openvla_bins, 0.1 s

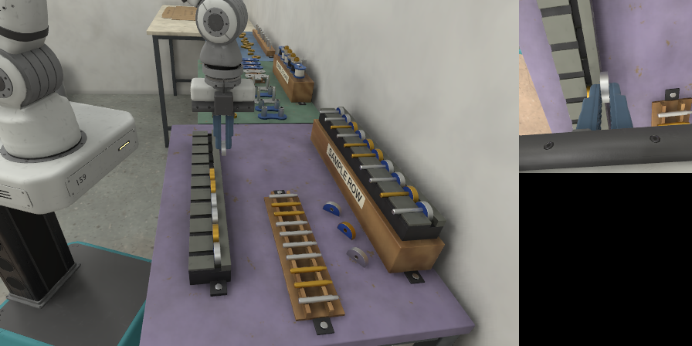R -72 -62 633, -6 82 57, 99 -2 13, 9. Camera 404, 7 -82 -57

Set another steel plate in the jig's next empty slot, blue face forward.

124 133 132 128 127 127 0
